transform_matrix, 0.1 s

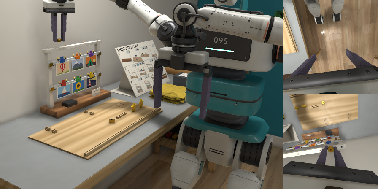R 185 -735 355, -4 -11 -99, 95 -32 0, 27. L 440 -5 262, 0 0 -100, 0 100 0, 128. Base. Camera 1202 332 574, -81 -49 -31, -53 85 3
right matrix: 0.321 0.946 -0.038 0.185 0.939 -0.324 -0.113 -0.735 -0.120 0.001 -0.993 0.355; gripper: 0.027
left matrix: -1.000 0.000 0.001 0.440 0.000 1.000 0.001 -0.005 -0.001 0.001 -1.000 0.262; gripper: 0.128
base: 0.000 0.000 0.000

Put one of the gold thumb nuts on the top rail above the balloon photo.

right matrix: 0.145 0.989 -0.014 0.216 0.980 -0.146 -0.138 -0.754 -0.138 0.006 -0.990 0.358; gripper: 0.017
left matrix: -1.000 -0.001 0.000 0.440 -0.001 1.000 0.000 -0.005 0.000 0.000 -1.000 0.262
